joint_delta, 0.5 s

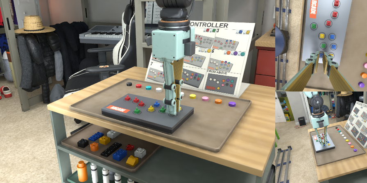R joints -5 48 112 0 20 -84, 744 66 60, -1 0 -100, 100 -1 -1, 13. Torso joints 150. Camera 35 -286 418, 77 53 -36, 55 -83 -4

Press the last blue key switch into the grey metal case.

R500511501501485499487
